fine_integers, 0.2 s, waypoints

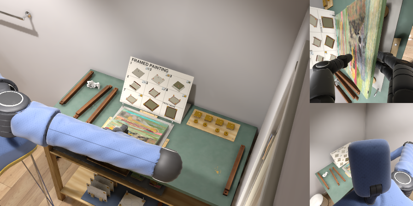R 595 -201 101, 60 23 -77, -71 -29 -64, 62, tips 0 -37 176, 15 48 178, -15 48 178. Base. Camera -156 -1166 1571, 51 50 -70, 73 -68 5
59533,-20075,10095,-20886,14123,-5174,6214,0,-3672,17641,1517,4784,17819,-1517,4798,17756,0,0,0

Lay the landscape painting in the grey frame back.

58860,-20209,6664,-20857,14062,-5138,6102,0,-3675,17639,1517,4725,17806,-1517,4698,17855,0,-1,-3
